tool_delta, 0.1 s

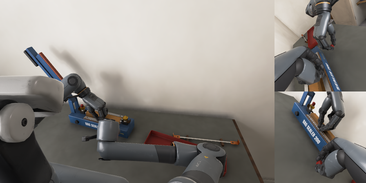R -134 623 540, 0 100 6, -8 -6 99, 6, tips 17 36 123, 25 59 124, 6 58 125, -14 43 57. L -209 584 651, 4 100 -2, -94 4 34, 0, tips 17 -44 121, 25 -60 124, 6 -55 122, -14 -42 56. Camera 673, -1 55 84, 100 2 0

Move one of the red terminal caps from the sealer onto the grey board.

R498501525501500500494t500504499i500499499m500497498r500499500 L500497517500501501500t505472485i498518493m500508495r500500500
